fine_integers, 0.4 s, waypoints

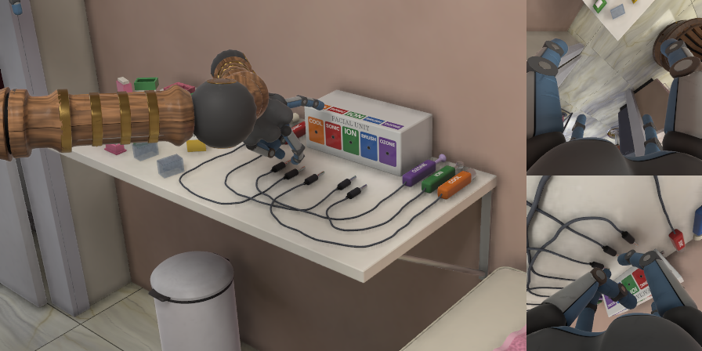R 889 -206 942, 50 -1 -87, 87 -2 50, 85, tips 0 34 121, 22 0 179, 0 139 161, -22 0 179. L 663 543 1244, 0 0 -100, 0 -100 0, 195, tips 0 110 179, 110 0 179, 0 -110 179, -110 0 179. Base. Camera -385 -1433 1783, 62 64 -45, 69 -72 -7
88861,-20598,94196,19509,19022,5119,8477,0,3438,12144,2228,3,17913,1,13875,16120,-2219,3,17909,66331,54290,124393,31412,-1,-43,19540,0,10978,17882,10985,-2,17878,0,-10985,17878,-10983,0,17879,0,0,0

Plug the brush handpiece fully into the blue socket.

89231,-20290,93203,19608,18886,5060,8463,0,3440,12236,2218,2,17915,1,14006,16007,-2209,3,17912,66228,54255,124441,31417,-1,-23,19540,0,10979,17881,10986,-2,17877,0,-10987,17877,-10986,0,17877,-5,0,0
